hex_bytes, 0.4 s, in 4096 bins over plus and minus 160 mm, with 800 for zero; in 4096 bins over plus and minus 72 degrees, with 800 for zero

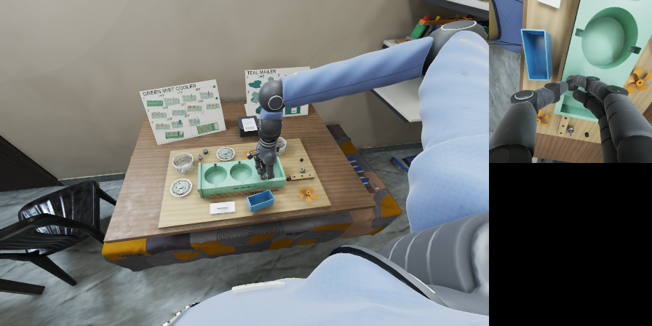R 83 654 496, 0 100 1, -32 -1 95, 8, tips 0 -16 177, 15 14 178, -15 15 178. Base. Head -18 50. Camera 1588, 0 77 64, 100 0 0

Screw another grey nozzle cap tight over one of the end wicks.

7F48087B08007FF628EEE8008008008007BF7E58007CC7EF800800800800800
